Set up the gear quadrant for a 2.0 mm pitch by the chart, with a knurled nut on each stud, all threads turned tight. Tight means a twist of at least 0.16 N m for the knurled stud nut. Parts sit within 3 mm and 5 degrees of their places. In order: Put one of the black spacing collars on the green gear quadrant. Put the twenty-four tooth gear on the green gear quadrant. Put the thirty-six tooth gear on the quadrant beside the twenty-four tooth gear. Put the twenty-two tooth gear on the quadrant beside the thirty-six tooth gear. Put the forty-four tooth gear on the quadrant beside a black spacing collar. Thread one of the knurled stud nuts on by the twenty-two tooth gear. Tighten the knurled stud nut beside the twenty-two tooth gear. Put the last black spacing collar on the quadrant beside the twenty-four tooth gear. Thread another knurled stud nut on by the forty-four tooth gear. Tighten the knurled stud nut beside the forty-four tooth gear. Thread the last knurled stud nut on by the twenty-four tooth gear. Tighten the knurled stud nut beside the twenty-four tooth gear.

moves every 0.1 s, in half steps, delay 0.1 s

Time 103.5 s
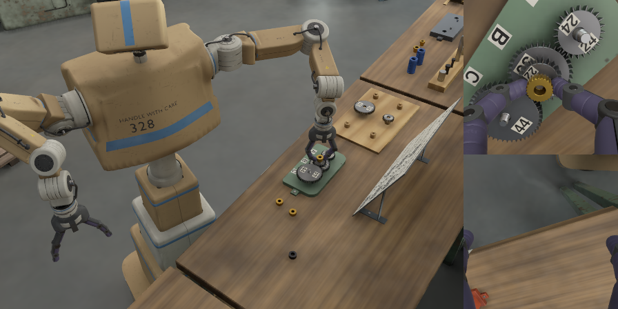C544 R382767451500600500587500550126t500426646i500574647e341665473 L560810566500600500600500506019t500517646i500482646e554716613

L497496503500608500500
L497496503500610500500e504496493
L497496503500612500500
L497496503500610500500
L499496504501612498500
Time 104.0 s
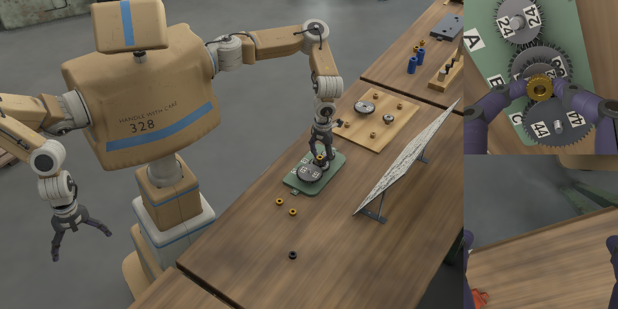C544 R382767451500600500587500550126t500426646i500574647e341665473 L559810565500600500555500417019t500517646i500482646e554716613

L499496504501610498500
L499496504500610500500
L499496504500610500500
L499496504500610500500e504494495
L499496504500608500500
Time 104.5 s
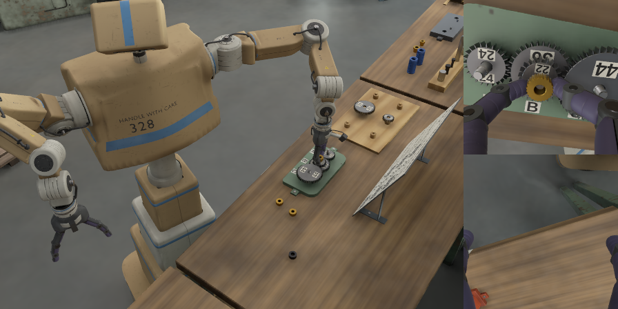C544 R382767451500600500587500550126t500426646i500574647e341665473 L559810566500600500446500416019t500517646i500482646e554716613

L499496502501598498500
L499496502501586498500
L499496502500550500500
hold
L499496502500502500500
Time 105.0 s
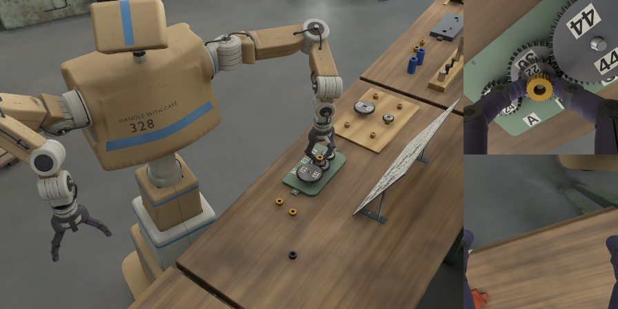C544 R382767451500600500587500550126t500426646i500574647e341665473 L559810566500600501405500470019t500517646i500482646e554715612

hold
Lt500485494i500520492
L499496502500502500500t500495498i500507498
Lt500501500i500499500
L500496500500502500500t500503500i500497500
Lt500504500i500495500
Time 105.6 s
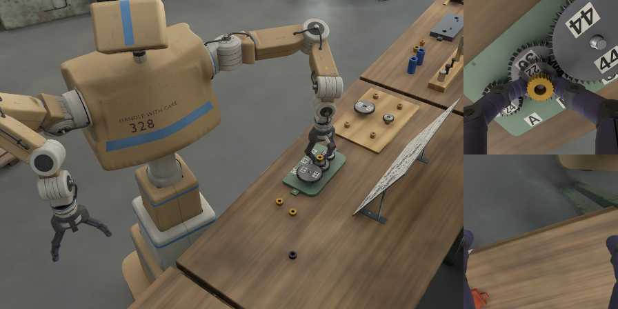C544 R382767451500600500587500550126t500426646i500574647e341665473 L559810566500600501404500472022t500519646i500481646e554715612

L497498501498492499500t500506500i500494500
L497498501498476499500t500506500i500496500
L497496501501442498500t500503500
L497496501501408498500
L497498501500396500500
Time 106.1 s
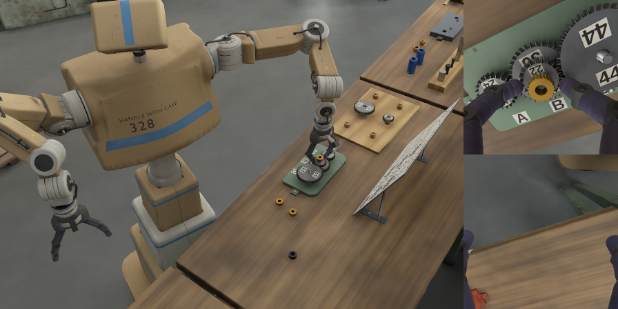C544 R382767451500600500587500550126t500426646i500574647e341665473 L559810566500600500417500444035t500526646i500475646e554716613

L498498499500392500500i500500501
L497498501500394500500e502496494
L497496501500394500500
L497496501500392500500
L497498501500392500500
